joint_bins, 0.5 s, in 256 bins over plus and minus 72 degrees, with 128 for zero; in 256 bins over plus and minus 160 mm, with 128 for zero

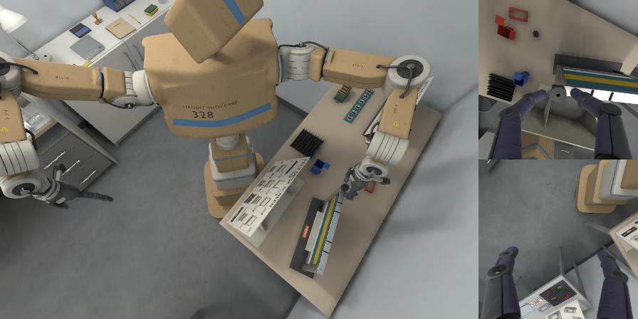R joints -15 133 7 106 -64 35 33, 317 -488 447, 0 0 -100, 0 100 0, 126, tips 0 -74 146, 0 74 147. L joints 113 54 -122 98 -75 11 -72, 384 413 322, 0 0 -100, 91 -41 0, 38, tips 0 28 146, 0 -27 146. Torso joints 646. Base. Camera 575 18 1149, -41 2 -91, 16 99 -5

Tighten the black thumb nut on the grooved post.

128 128 128 128 128 128 128 255 128 128 128 128 128 128 127 128 130 127 127 128 232 77 128 128 128 128 128 128 128 128 128 128
